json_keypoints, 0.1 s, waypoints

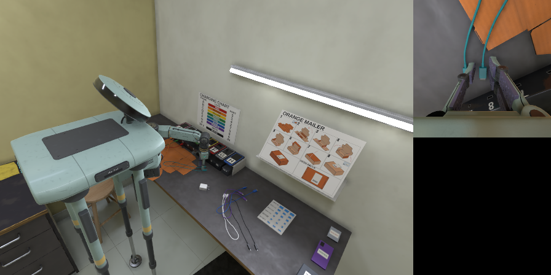R 678 28 778, -1 0 -100, 54 84 -1, 28. Base. Camera -204 -777 1808, 63 56 -55, 70 -71 8
{"arm": {"points": [678.6, 28.6, 898.5, 665.2, 8.2, 778.6, 690.8, 48.4, 778.4]}, "base": [0.0, 0.0, 0.000]}

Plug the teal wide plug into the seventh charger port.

{"arm": {"points": [678.4, 28.8, 898.9, 672.5, 19.8, 779.0, 683.3, 36.7, 778.9]}, "base": [-0.3, -0.1, 0.001]}
